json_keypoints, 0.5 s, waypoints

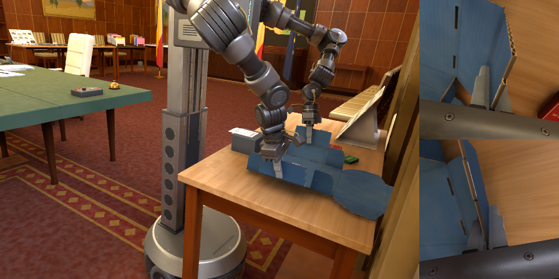R 485 -217 72, 19 24 -95, 10 -97 -23, 2. L 446 173 72, 23 -21 -95, -10 97 -23, 2. Base. Camera 781 -1012 469, -55 76 -35, 79 61 7
{"right": {"points": [462.8, -245.8, 185.9, 484.3, -206.0, 74.1, 486.5, -227.7, 69.1]}, "left": {"points": [418.6, 197.3, 186.2, 445.2, 183.5, 69.4, 447.4, 161.8, 74.7]}, "base": [0.0, 0.0, 0.000]}

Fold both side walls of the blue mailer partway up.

{"right": {"points": [457.3, -173.1, 223.7, 480.6, -152.9, 107.3, 482.6, -172.9, 105.9]}, "left": {"points": [427.5, 120.0, 224.1, 452.1, 125.0, 106.3, 454.1, 104.4, 107.7]}, "base": [-0.1, 0.0, 0.000]}
